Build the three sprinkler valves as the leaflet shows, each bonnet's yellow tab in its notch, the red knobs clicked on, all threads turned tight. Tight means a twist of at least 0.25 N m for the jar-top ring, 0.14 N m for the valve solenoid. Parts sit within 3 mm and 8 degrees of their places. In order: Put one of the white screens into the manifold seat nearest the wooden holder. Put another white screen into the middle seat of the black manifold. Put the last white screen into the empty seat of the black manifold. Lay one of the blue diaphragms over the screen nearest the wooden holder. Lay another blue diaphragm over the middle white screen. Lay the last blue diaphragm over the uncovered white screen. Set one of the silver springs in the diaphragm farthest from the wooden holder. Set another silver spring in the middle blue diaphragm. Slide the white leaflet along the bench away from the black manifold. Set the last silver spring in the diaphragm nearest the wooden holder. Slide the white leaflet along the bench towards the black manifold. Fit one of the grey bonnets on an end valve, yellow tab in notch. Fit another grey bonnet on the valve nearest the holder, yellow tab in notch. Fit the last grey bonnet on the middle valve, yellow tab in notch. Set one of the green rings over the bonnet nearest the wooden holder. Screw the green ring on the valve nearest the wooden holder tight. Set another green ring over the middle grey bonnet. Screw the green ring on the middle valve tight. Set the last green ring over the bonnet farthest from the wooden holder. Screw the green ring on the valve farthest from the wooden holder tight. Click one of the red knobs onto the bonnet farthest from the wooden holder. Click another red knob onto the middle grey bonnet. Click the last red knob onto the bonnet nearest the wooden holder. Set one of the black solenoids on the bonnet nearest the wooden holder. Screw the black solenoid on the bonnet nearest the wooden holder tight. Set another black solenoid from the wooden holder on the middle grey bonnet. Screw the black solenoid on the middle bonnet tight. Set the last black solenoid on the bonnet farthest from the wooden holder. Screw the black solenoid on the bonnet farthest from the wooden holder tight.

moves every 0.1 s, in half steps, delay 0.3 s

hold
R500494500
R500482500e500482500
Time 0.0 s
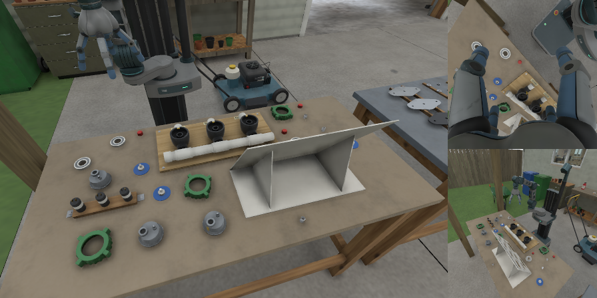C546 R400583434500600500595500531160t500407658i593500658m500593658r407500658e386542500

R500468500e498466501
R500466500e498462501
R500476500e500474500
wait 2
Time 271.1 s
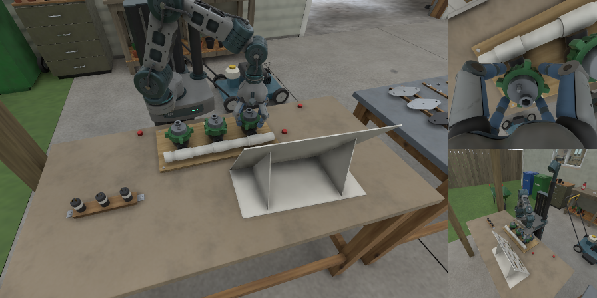C546 R519638426500600500439500580085t500449657i552500657m500553658r448500658e455540435

R500500500500552500500t500511498i483500497m500482496r517500496e499508498
R500500500500578500500t500513497i479500495m500479495r520500495
R500500500500598500500
R500502500500606500500i480500496
R501500502500606500500
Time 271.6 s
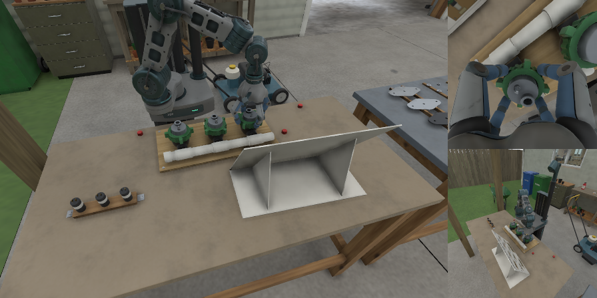C546 R519638426500600500466500594081t500451657i551500657m500551657r451500657e455541434

R501500502500606500500
R501500502500606500500
R501500502500608500500
R503500501500608500500
R503500501499606498500
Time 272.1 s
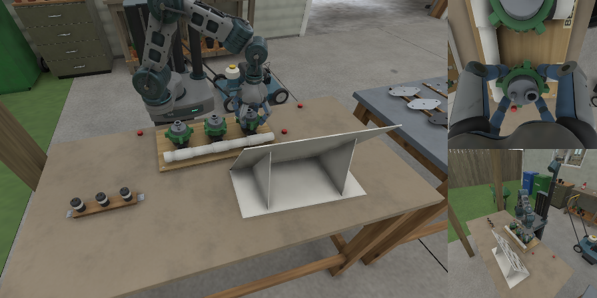C546 R519638426499600500560500580081t500451657i551500657m500551657r451500657e455541434

R503500501499606498500
R503500501500606500500
R504500499500606500500
R504500499499608498500
R504500499499608498500e497504499
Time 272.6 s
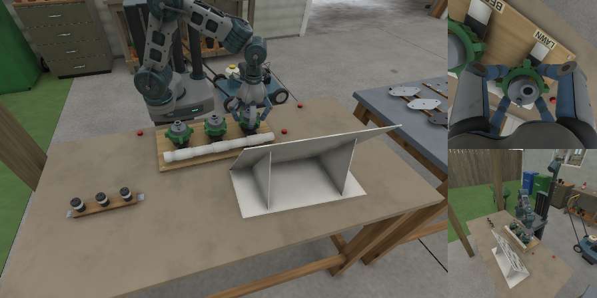C546 R519638426500600500600500492081t500451657i551500657m500551657r451500657e455540434

R504500499500608500500
R504500499500606500500
R504500499499606498500
R503500498499606498500
R503500498500598500500
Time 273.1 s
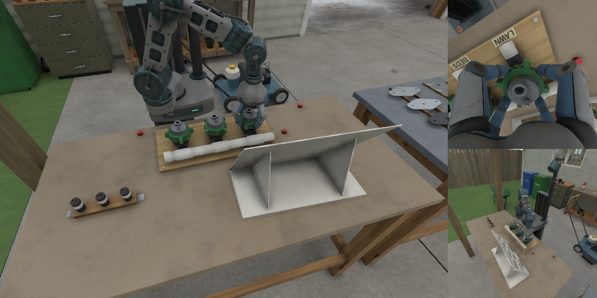C546 R519638426500600500547501412081t500451657i550500657m500551657r451500657e455540434

R503500498500584500500
R503500498500564500500
R503500498500546500500
R503500498500532500500
R503500498500526500500
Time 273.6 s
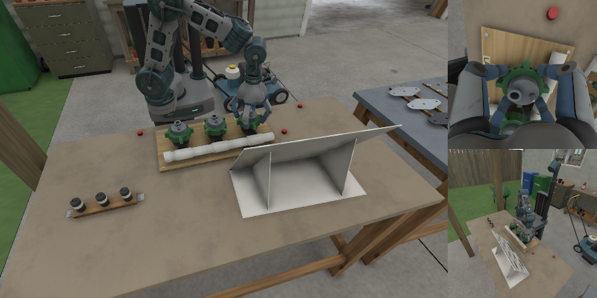C546 R519638426500600500462500408081t500451657i550500657m500551657r451500657e455540435

R502500496500524500500
R502500496500524500500
R502500496500524500500
R502500496500522500500
R502500496500524500500
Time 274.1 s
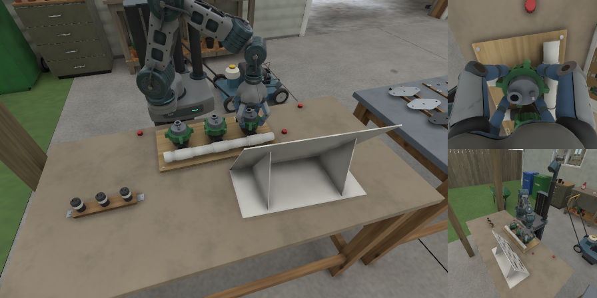C546 R519638426500600500437500422081t500451657i550500657m500551657r451500657e456539435

R502500496500524500500
R502500496500524500500
R501500497500524500500
R501500497500524500500
R501500497500524500500
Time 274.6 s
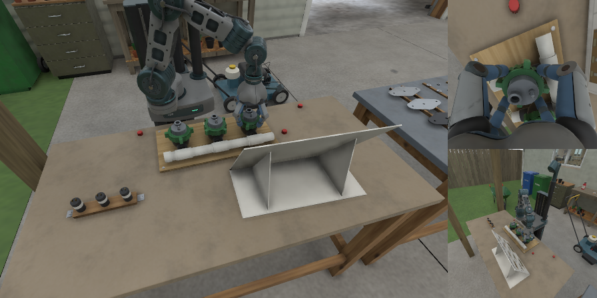C546 R519638426500600500421500438081t500451657i550500657m500551657r451500657e456539435

R501500497500524500500
R501500497500524500500
R501500497500524500500
R501500497500524500500
R500500500500494500500
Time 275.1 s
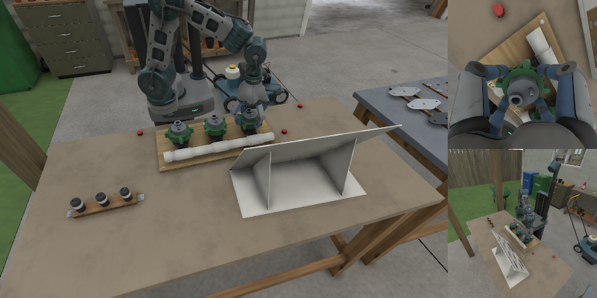C546 R519638426500600500410500457081t500451657i550500657m500551657r451500657e456539435

hold
hold
hold
hold
Rt500507499i488500498m500488498r512500498
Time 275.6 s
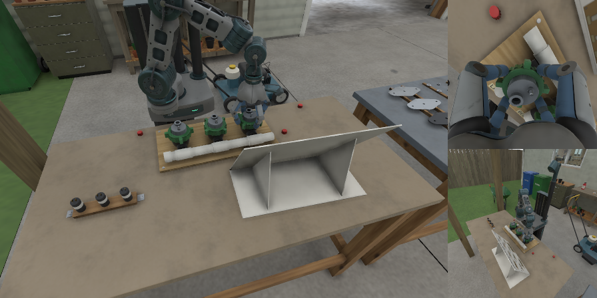C546 R519638426500600500408500460081t500451657i550500657m500551657r451500657e456539435

Rt500501500i498500500m500498500r502500500
Rt500498500i502500500m500502500r498500500
Rt500496500i504500500m500504500r496500500
Rt500494500i506500500m500506500r494500500
Rt500494500r494500500
Ri503500500m500502500r496500500
Rt500498501
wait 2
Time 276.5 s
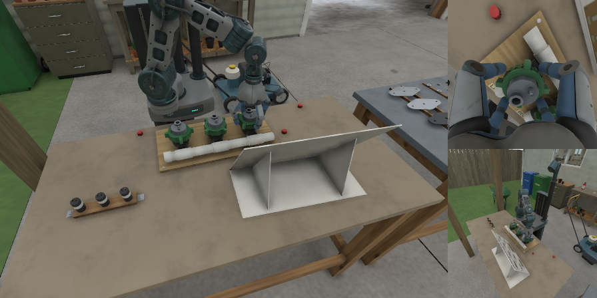C546 R519638426500600500408500460093t500445657i556500657m500557657r445500658e456539435

R500486500t500504500i496500500m500496500r504500500
R500470500t500512500i488500500m500488500r512500500
R500450500t500512500i488500500m500488500r512500500
R504434499500498500500t500512500i488500500m500488500r512500500
R529432500500486500500t500513500i488500500m500488500r512500500
R556444501501472502500t500513500i488500500m500488500r512500500
